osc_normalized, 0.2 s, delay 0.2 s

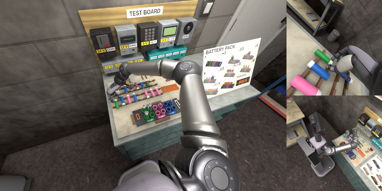R 518 -37 880, -14 1 -99, 10 100 0, 10, tips 12 23 104, 13 55 105, 5 36 62, -9 34 55. Base. Head -25 52. Camera 119 -33 1385, 56 -26 -79, -42 -91 0

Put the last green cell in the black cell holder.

[0.000, 0.000, 0.000, -0.006, 0.002, -0.001, 0.80, 0.005, 0.019, -0.001, 0.004, -0.017, 0.000, 0.000, 0.000, 0.000, 0.000, 0.000, 0.000, 0.000, 0.000, 0.000, 0.000, 0.000]
